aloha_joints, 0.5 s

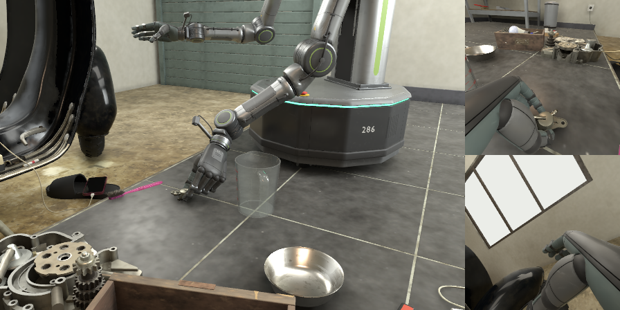R joints -2 36 95 -34 -10 136, 661 -509 429, 85 45 -26, 52 -80 31, 114, tips 18 -13 147, 25 124 148, 5 125 149, -15 125 145, -33 123 122. L joints 11 -4 47 113 42 -35, 595 305 19, 58 -6 -82, -11 -99 0, 20, tips 18 -29 148, 18 -80 149, 7 -52 79, -12 -49 71, -25 -48 64. Torso joints 281. Camera 712 1261 485, -24 -91 -34, -97 26 1
[0.200, -0.062, 0.822, 1.980, 0.740, -0.606, 0.17, 0.018, -0.029, 0.148, 0.018, -0.080, 0.149, 0.007, -0.052, 0.079, -0.012, -0.049, 0.071, -0.025, -0.048, 0.064, -0.035, 0.624, 1.658, -0.594, -0.174, 2.369, 1.00, 0.018, -0.013, 0.147, 0.025, 0.124, 0.148, 0.005, 0.125, 0.149, -0.015, 0.125, 0.145, -0.033, 0.123, 0.122, 0.281]

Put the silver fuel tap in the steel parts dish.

[0.140, -0.041, 1.059, 2.110, 0.807, -0.798, 0.04, 0.019, -0.044, 0.144, 0.020, -0.065, 0.145, 0.007, -0.053, 0.075, -0.013, -0.050, 0.066, -0.025, -0.049, 0.061, -0.035, 0.624, 1.658, -0.594, -0.174, 2.369, 1.00, 0.018, -0.013, 0.147, 0.025, 0.124, 0.148, 0.005, 0.125, 0.149, -0.015, 0.125, 0.145, -0.033, 0.123, 0.122, 0.281]
